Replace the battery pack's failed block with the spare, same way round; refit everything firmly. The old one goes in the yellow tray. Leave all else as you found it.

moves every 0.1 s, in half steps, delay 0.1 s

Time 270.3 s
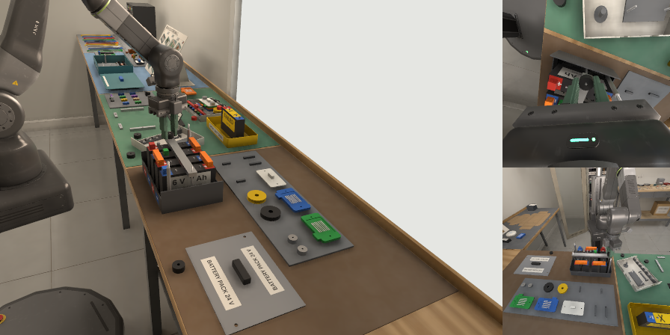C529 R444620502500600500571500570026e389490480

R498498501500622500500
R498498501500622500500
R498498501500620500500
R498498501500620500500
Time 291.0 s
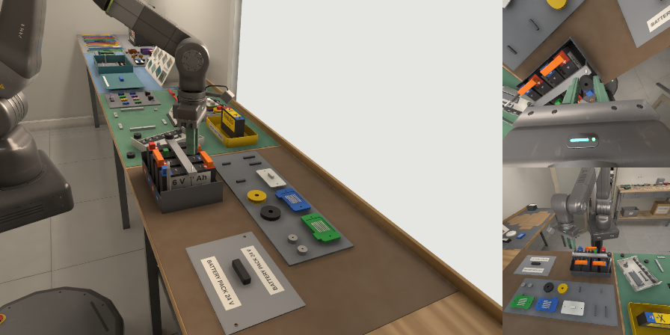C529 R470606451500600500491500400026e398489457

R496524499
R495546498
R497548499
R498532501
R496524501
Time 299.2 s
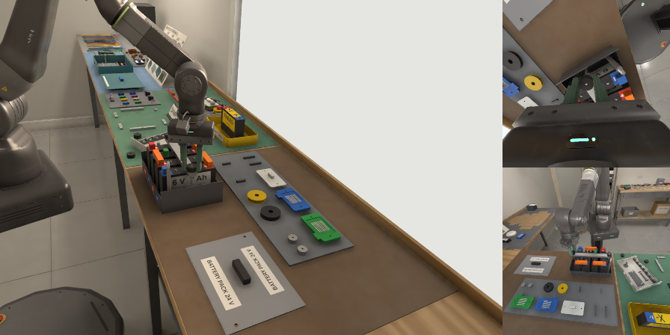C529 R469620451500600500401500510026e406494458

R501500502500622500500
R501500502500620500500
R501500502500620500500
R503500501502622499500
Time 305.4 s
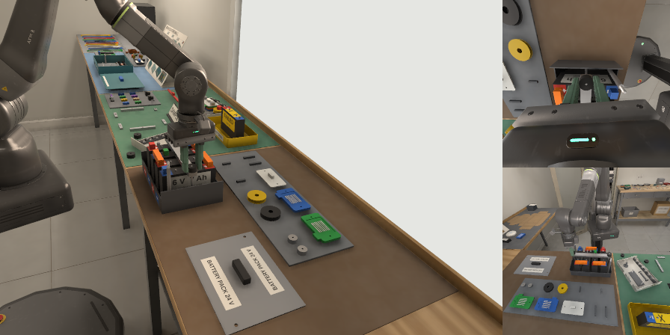C529 R469620451500600500410500456026e406494459

R498498501502620499500
R500498500502622499500
R500500500502622499500
R500500500502620499500
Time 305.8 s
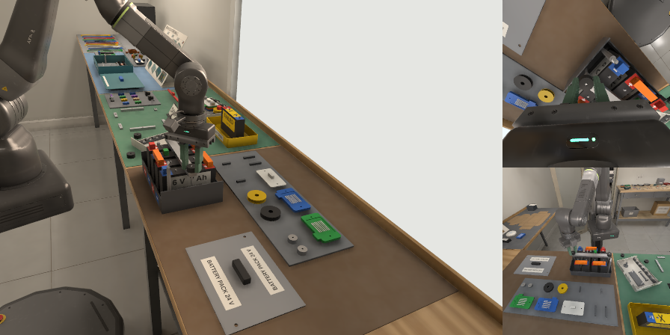C529 R469620451500600500410500543026e406494459

R500500500502620499500
R500500500502622499500
R500498500502622499500
R500498500502622499500
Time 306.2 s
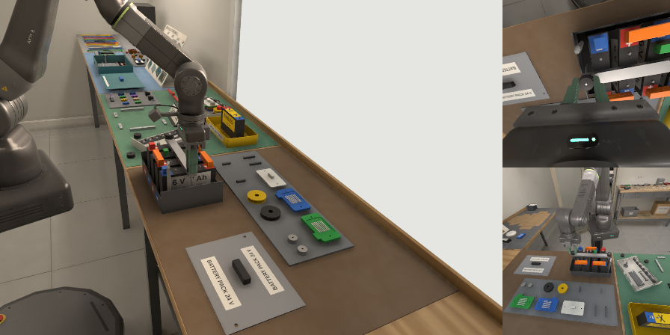C529 R469620451500600500476500597026e406494459

R502498499502620499500
R502498499502620499500
R501500497501622497500
R501500497499622498500
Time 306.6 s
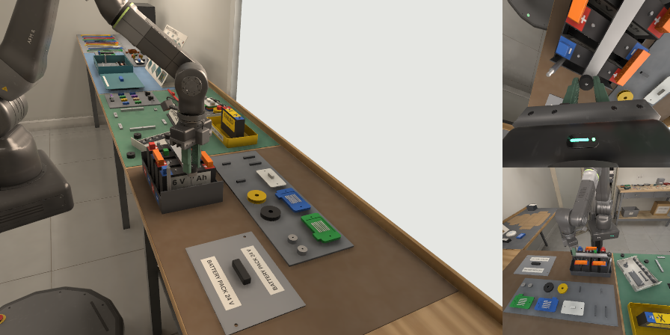C529 R469620452500600500561500580026e406494459

R501498497499622498500
R501498497499620498500
R499498498499620498500
R499498498499622498500
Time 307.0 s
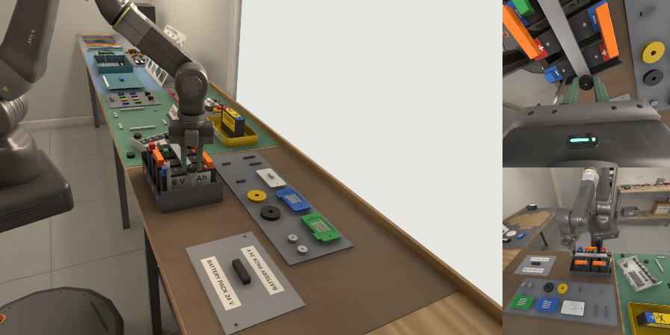C529 R469620452500600500600500503026e406494459

R499500498499622498500
R499500496499620498500
R499500496499620498500
R499500498499594498500
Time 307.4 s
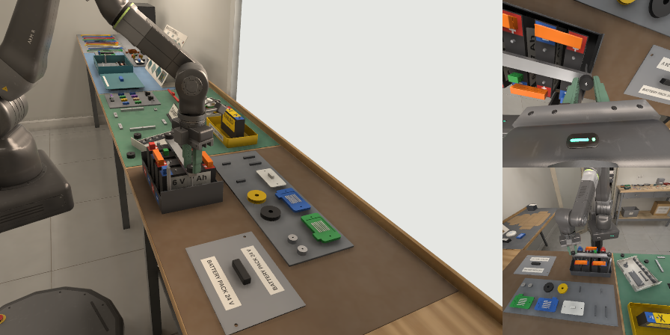C529 R469620452500600500565500424026e406494459

R497498499499548498500
hold
hold
R497498499500500500510
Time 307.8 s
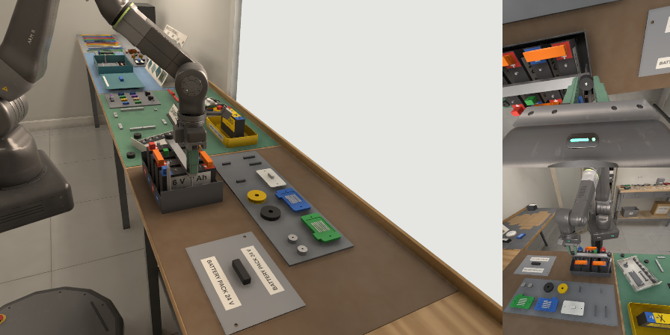C529 R469620451500600500537500407026e406494459

hold
hold
hold
R497500499499492498500
R498500501499450498500
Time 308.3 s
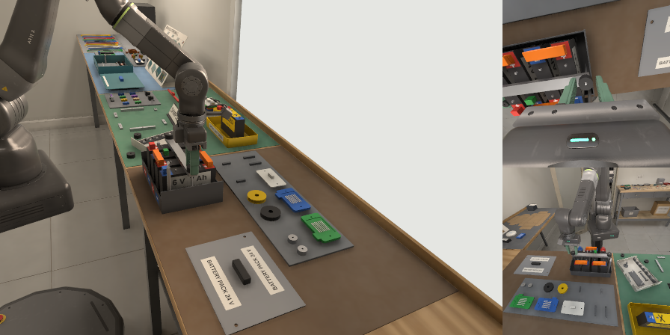C529 R469620451500600500537500407036e406494458

R498498501500406500500
R498498501500384500500
R497498499500380500500
R496498501500378500500
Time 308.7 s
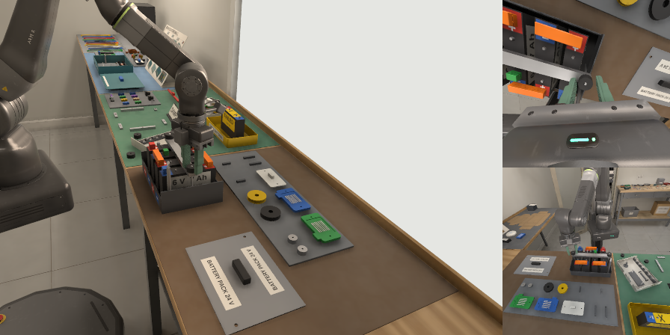C529 R469620451500600500582500442036e406494458

R496498501500378500500
R498498501499380498500
R498498501499380498500
R498498501498380501500
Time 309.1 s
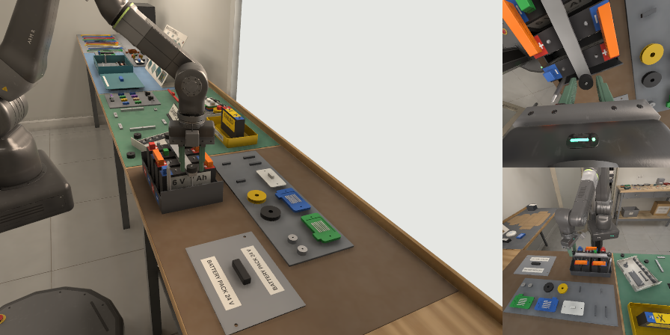C529 R469620451500600500596500528036e406494458

R497500499498378501500
R497500499500378500500
R496498501500380500500
R496498501500380500500
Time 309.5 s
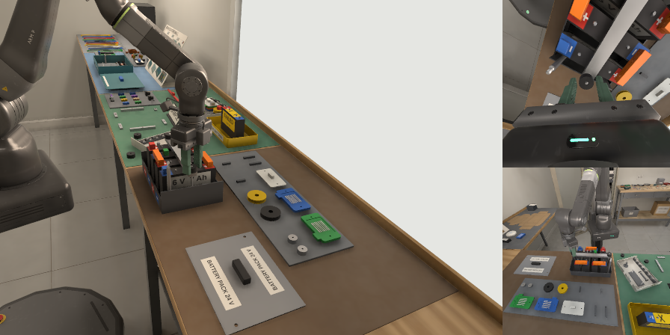C529 R469620451500600500538500592036e406494458

R498498501500380500500
R498498501500380500500
R498498501499378498500
R498498501499378498500
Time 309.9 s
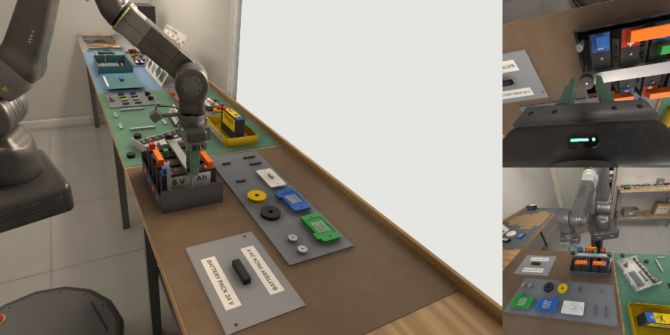C529 R469620451500600500453500588036e406494458

R497498499498380501500
R497500499498380501500
R496500501500378500500
R496498501500378500500
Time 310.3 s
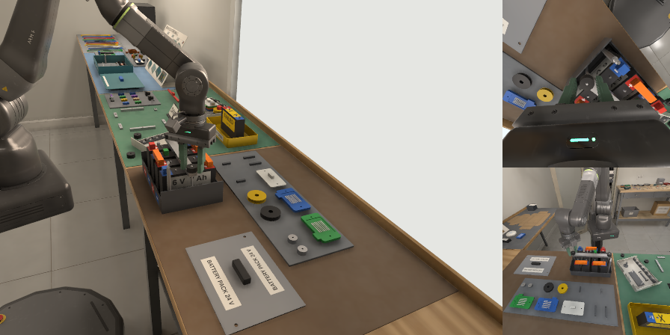C529 R469620451500600500402500518036e406494459

R498498501500388500463
R498498501500430500500
R498498501499474498500
hold
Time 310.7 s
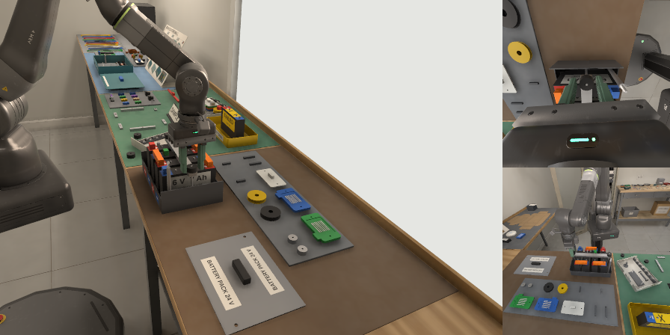C529 R469620451500600500415500447036e406494459

R496498499500500500500
hold
hold
hold
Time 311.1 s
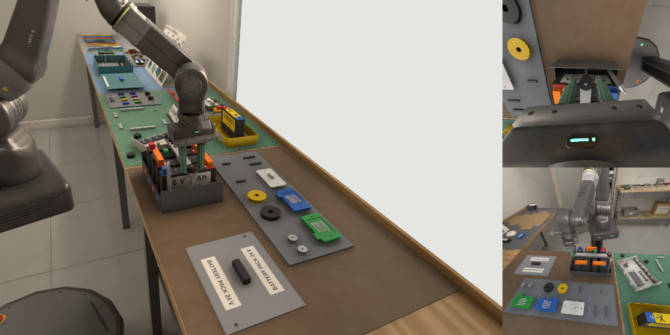C529 R469620451500600500416500445033e406494459

hold
hold
R498500501500508500500
R498500501500550500500
R498500501500594500500
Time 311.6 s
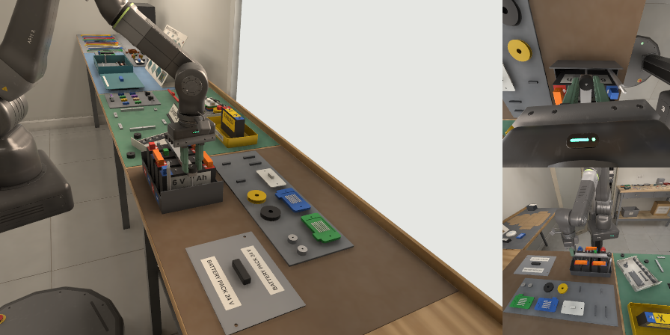C529 R469620451500600500413500451027e406494459

R498500501500616500500
R498500501500620500500
R500500500502620499500
R500500500502620499500
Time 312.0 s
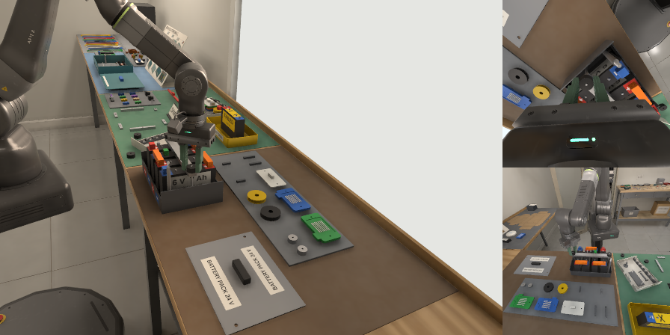C529 R469620451500600500405500532027e406494459

R500500500500622500500
R500500500500622500500
R500500500500622500500
R502500499500620500500
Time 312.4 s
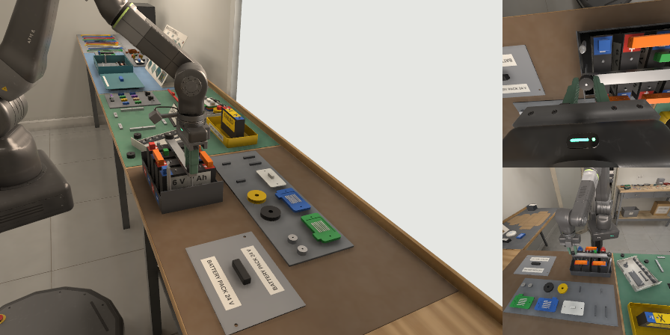C529 R469620451500600500466500594027e406494459

R502500499500620500500
R502500499499622498500
R502500499499622498500
R501500497499620498500
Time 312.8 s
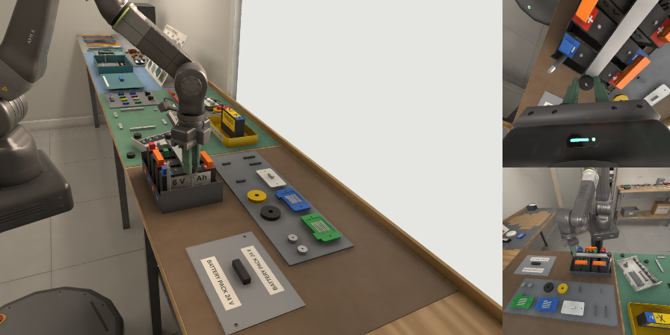C529 R469620452500600500552500586027e406494459

R501500497499620498500
R501500497500622500500
R501500497500622500500
R499500498500620500500
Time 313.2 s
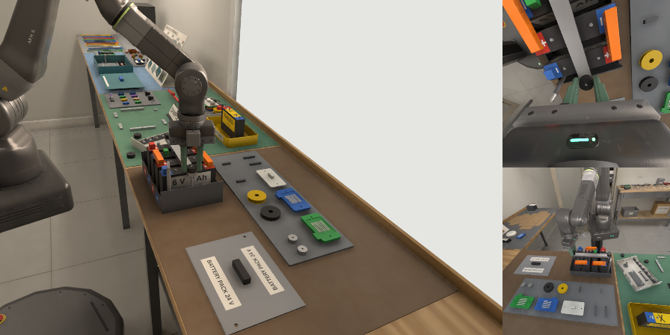C529 R469620452500600500599500513027e406494459

R499500496500620500500
R499500496500622500500
R499500496500622500500
R499500496500612500500
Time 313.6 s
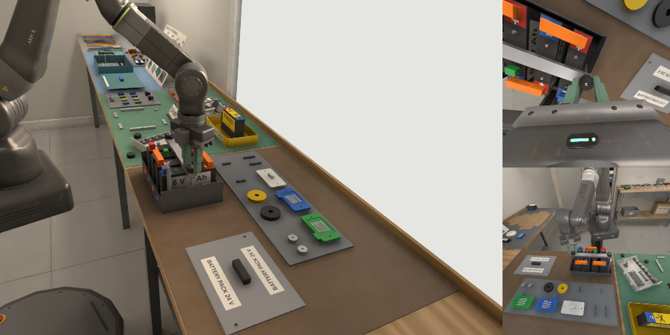C529 R469620452500600500573500431027e406494459

R497500499500572500500
hold
hold
hold
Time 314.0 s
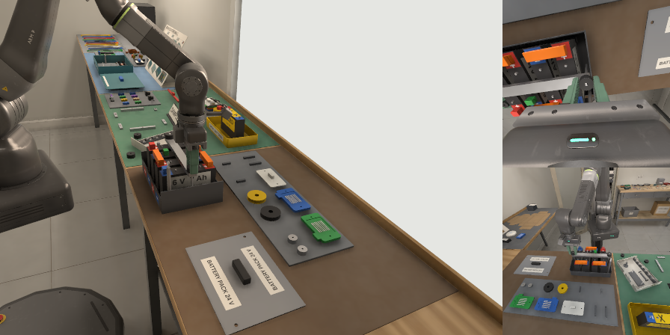C529 R469620451500600500537500407027e406494459

R497500499500500500510
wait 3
R497498499
hold
R498498501500474500500
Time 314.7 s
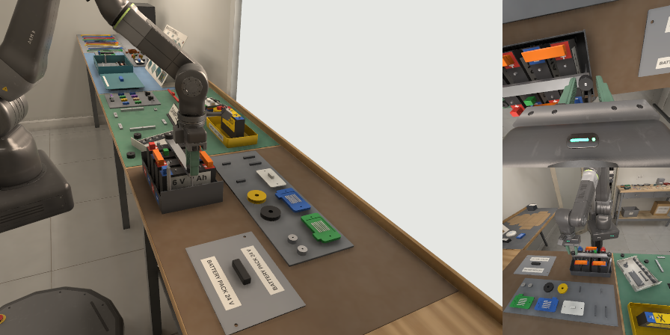C529 R469620451500600500537500407037e406494458

R498498501500426500500
R498498501499392498500
R498498501499380498500
R496498501500378500500
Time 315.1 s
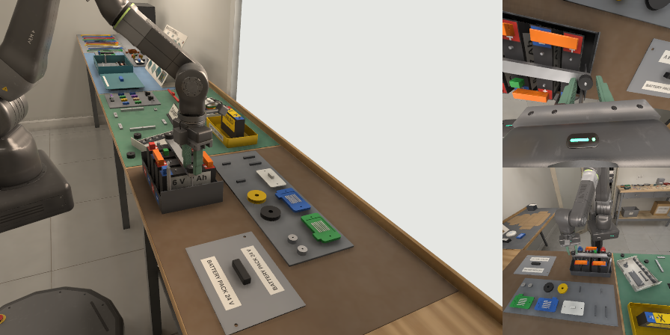C529 R469620451500600500575500434037e406494458

R497500499500380500500
R497500499500380500500
R498498501500378500500
R498498501500378500500
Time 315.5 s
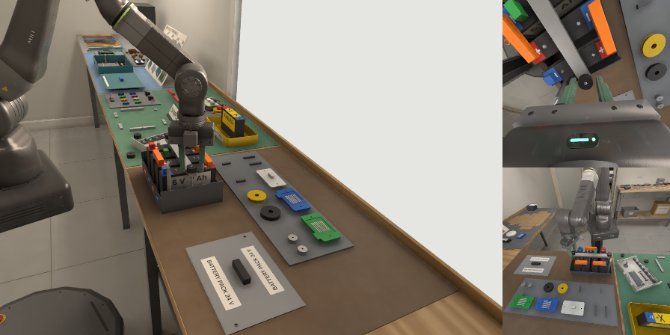C529 R469620451500600500599500517037e406494458

R496498501500380500500
R496498501500380500500
R498498501499380498500
R497498499499380498500
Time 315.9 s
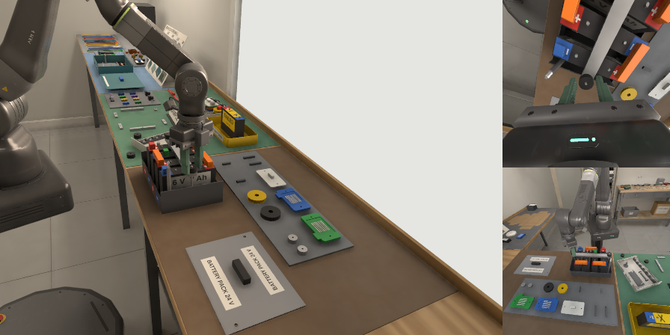C529 R469620451500600500549500587037e406494458

R497498499498378501500
R498498501498378501500
R498500501500380500500
R496500501500380500500
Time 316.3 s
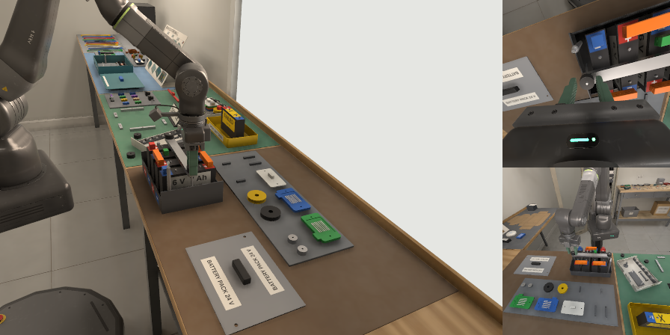C529 R469620451500600500462500593037e406494459

R498498501500378500500
R498498501499378498500
R497498499499380498500
R496498499500380500500
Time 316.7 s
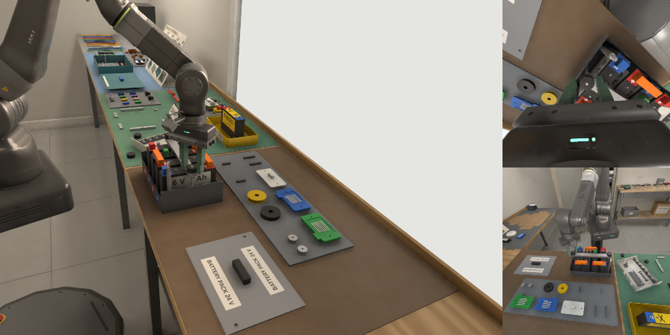C529 R469620451500600500404500529037e406494458

R498498501500380500500
R498500501500406500463
R498498501500452500500
hold
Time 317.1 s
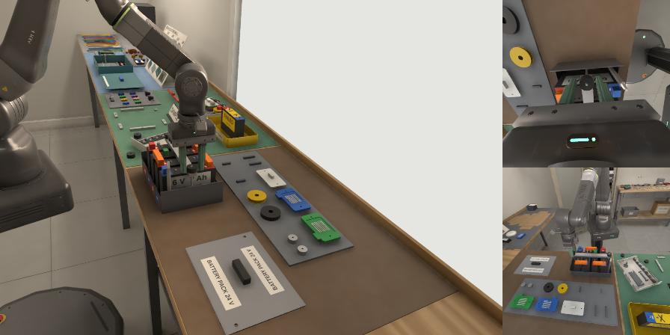C529 R469620451500600500413500450037e406494458

hold
hold
hold
hold
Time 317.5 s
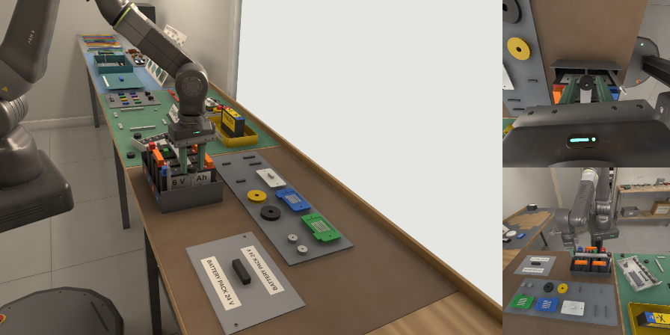C529 R469620451500600500417500445037e406494458

hold
R498500501499526498500
R498500501499574498500
R498500501500608500500
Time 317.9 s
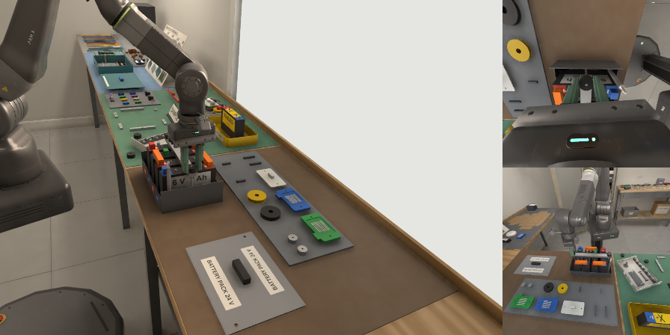C529 R469620451500600500413500451026e406494458

R498500501500620500500
R499500503500622500500
R501500502500622500500
R501500502500620500500
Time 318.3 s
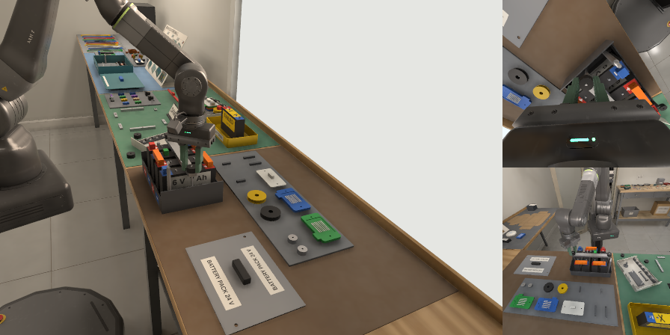C529 R469620451500600500405500532026e406494459

R501500502500620500500
R501500502502622499500
R502500499502622499500
R502500499502620499500
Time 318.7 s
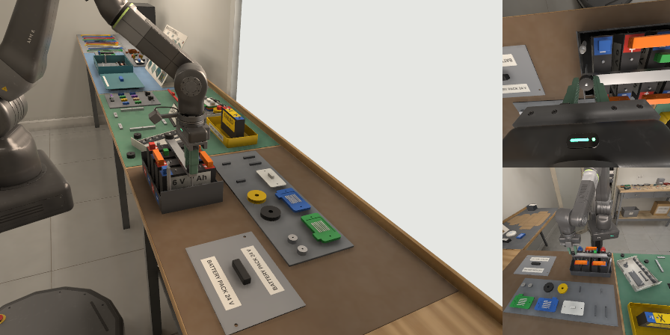C529 R469620451500600500466500594026e406494459

R502500499500620500500
R502500499500622500500
R502500499499622498500
R501500497499622498500
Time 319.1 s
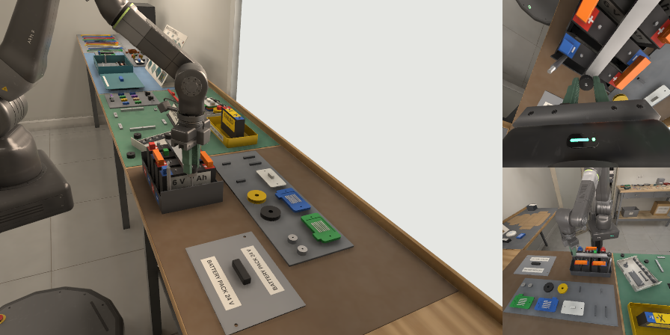C529 R469620452499600500551500586026e406494459

R501500497499622498500
R501500497499622498500
R501500496499622498500
R499500496499622498500
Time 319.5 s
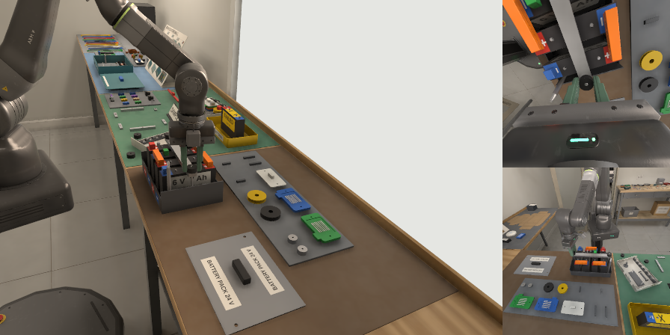C529 R469620452500600500599500514026e406494459

R499500496500624500500
R499500498500624500500
R499500498500624500500
R499498498500598500500
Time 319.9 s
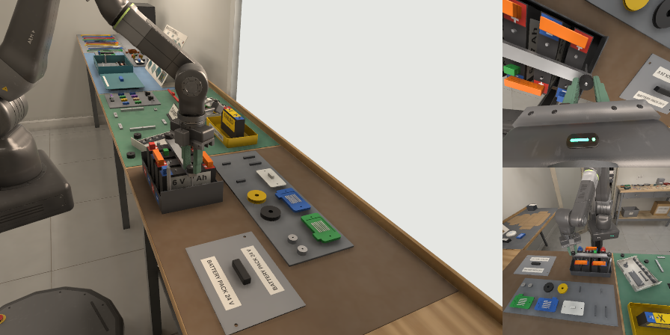C529 R469620451500600500574500432027e406494459

R499498498499550498500
hold
R499498498500504500500
hold
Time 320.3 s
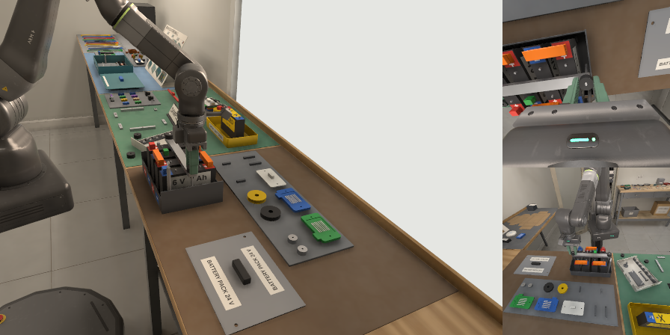C529 R469621451500600500539500408026e406494459

hold
R499498498499500498514
hold
hold
